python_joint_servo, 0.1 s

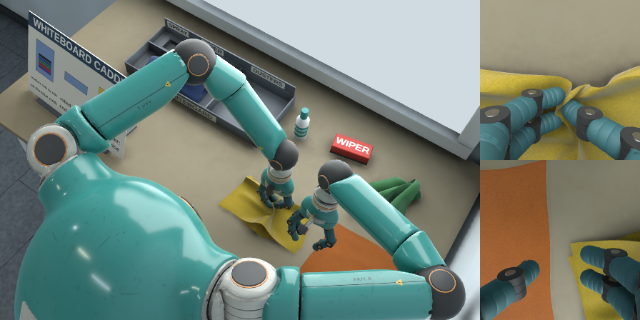R joints 93 81 -73 130 100 -84 -20, 344 -228 100, -21 0 -98, 0 100 0, 35, tips 0 -26 145, 12 25 147, -12 25 147. L joints 135 14 -121 89 -62 45 -5, 415 -88 17, 0 0 -100, 0 -100 0, 0, tips 0 10 144, 12 -4 146, -12 -5 145. Torso joints 408. Base. Camera -176 -375 1264, 44 30 -85, 60 -80 3
right.servo_j([1.630, 1.412, -1.274, 2.267, 1.744, -1.472, -0.354])
right.gripper.move(0.035)
right.move_thumb(0.000, -0.026, 0.145)
right.move_index(0.012, 0.025, 0.147)
right.move_middle(-0.012, 0.025, 0.147)
left.servo_j([2.359, 0.241, -2.118, 1.561, -1.073, 0.780, -0.096])
left.gripper.move(0.000)
left.move_thumb(0.000, 0.010, 0.144)
left.move_index(0.012, -0.004, 0.146)
left.move_middle(-0.012, -0.005, 0.145)
torso.move(0.408)
base.move(0.000, 0.000, 0.000)

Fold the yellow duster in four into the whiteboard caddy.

right.servo_j([1.634, 1.402, -1.274, 2.270, 1.740, -1.474, -0.340])
right.gripper.move(0.034)
right.move_index(0.012, 0.026, 0.147)
left.servo_j([2.345, 0.245, -2.112, 1.550, -1.065, 0.790, -0.113])
left.move_thumb(0.000, -0.013, 0.131)
left.move_index(0.012, 0.015, 0.136)
left.move_middle(-0.012, 0.012, 0.136)
